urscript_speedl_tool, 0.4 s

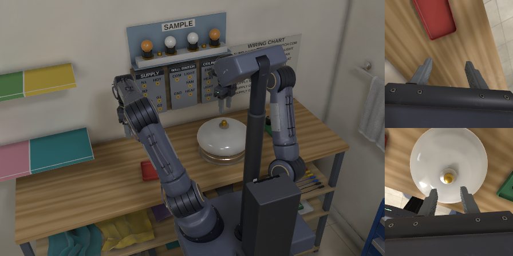R 123 936 1461, 0 100 0, 66 0 75, 42. L -279 923 1276, 0 100 0, -23 0 -97, 62. Base. Camera 2042, -2 58 81, 100 3 0

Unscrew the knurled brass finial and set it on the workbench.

speedl(in_tool([0.001, -0.002, 0.042, 0.00, 0.00, 0.00]), a=5) # right
rq_move(157) # right
speedl(in_tool([0.000, 0.000, 0.000, 0.00, 0.00, 0.00]), a=5) # left
rq_move(112) # left
set_base([0.000, 0.000, 0.000])
